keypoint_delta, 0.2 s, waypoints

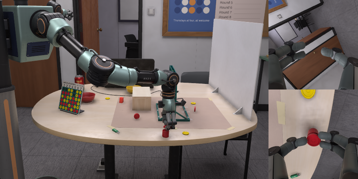R 157 524 1175, 1 100 0, 22 -1 -98, 23, tips 0 -21 130, 12 18 130, -12 21 130. L -489 82 2085, 16 42 89, -53 80 -28, 32, tips 0 25 130, 12 -24 131, -12 -24 131. Base. Camera 570, 0 28 96, 100 0 0

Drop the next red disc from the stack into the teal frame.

R499473519520499486512498515t500504498i500497499m500495499 L500500500t500501499i500501500m500500500 B500500500
